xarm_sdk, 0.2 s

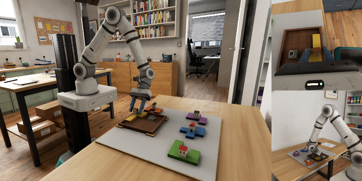R 499 -18 51, 9 -66 -75, -99 -13 -1, 46. Base. Camera 964 -606 368, -59 76 -27, 79 61 -4
arm.set_servo_cartesian([499.0, -17.7, 50.6, -179.6, -41.6, -83.0])
arm.set_gripper_position(357)
base.move(0.0, 0.0, 0.0)

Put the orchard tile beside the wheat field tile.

arm.set_servo_cartesian([498.4, -14.6, 57.3, -179.5, -41.6, -83.1])
base.move(0.1, 0.0, 0.0)
